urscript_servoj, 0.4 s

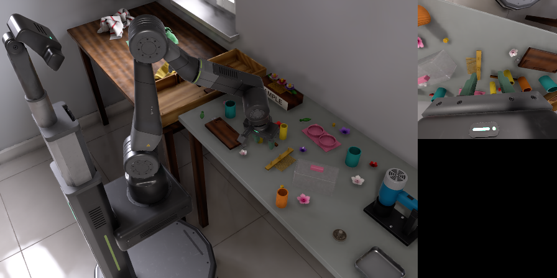R joints 25 18 99 16 50 -51, 440 -193 115, 29 10 -95, -30 95 1, 48. Torso joints 352. Base. Camera -240 -916 1068, 39 62 -69, 82 -57 -5
servoj([0.4337, 0.3210, 1.7347, 0.2797, 0.8724, -0.8946])
rq_move(144)
set_torso([0.352])
set_base([0.000, 0.000, 0.0000])

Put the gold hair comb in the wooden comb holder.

servoj([0.4370, 0.4412, 1.7556, 0.2635, 0.6957, -0.7716])
rq_move(187)
